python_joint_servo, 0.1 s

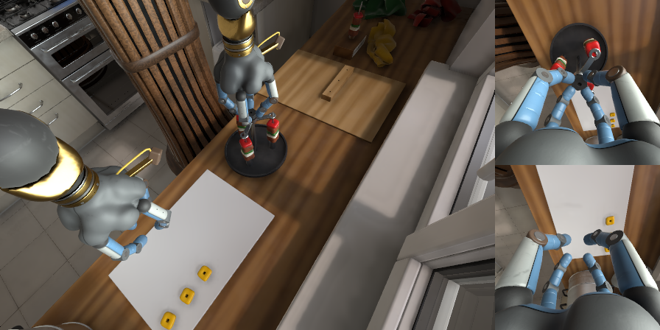R joints 70 67 -100 101 65 -85 78, 624 -408 190, 0 0 -100, 73 -68 0, 42, tips 0 -31 179, 30 0 179, 0 31 179, -31 0 179. L joints 18 81 -113 104 75 -71 -47, 549 -43 190, -1 0 -100, 74 67 0, 26, tips 0 27 178, 22 0 176, 1 -19 175, -24 0 177. Torso joints 528. Camera 904 -295 637, -44 26 -86, 66 74 -11
right.servo_j([1.216, 1.167, -1.741, 1.769, 1.139, -1.492, 1.356])
right.gripper.move(0.042)
right.move_thumb(0.000, -0.031, 0.179)
right.move_index(0.030, 0.000, 0.179)
right.move_middle(0.000, 0.031, 0.179)
right.move_ring(-0.031, 0.000, 0.179)
left.servo_j([0.323, 1.417, -1.968, 1.824, 1.312, -1.231, -0.825])
left.gripper.move(0.026)
left.move_thumb(0.000, 0.027, 0.178)
left.move_index(0.022, 0.000, 0.176)
left.move_middle(0.001, -0.019, 0.175)
left.move_ring(-0.024, 0.000, 0.177)
torso.move(0.528)

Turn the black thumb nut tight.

right.servo_j([1.215, 1.167, -1.740, 1.767, 1.140, -1.492, 1.355])
right.move_index(0.030, 0.000, 0.178)
left.servo_j([0.316, 1.421, -1.974, 1.818, 1.308, -1.224, -0.891])
left.gripper.move(0.011)
left.move_thumb(0.001, 0.005, 0.166)
left.move_index(0.004, 0.011, 0.165)
left.move_middle(-0.003, -0.011, 0.171)
left.move_ring(-0.005, 0.005, 0.168)
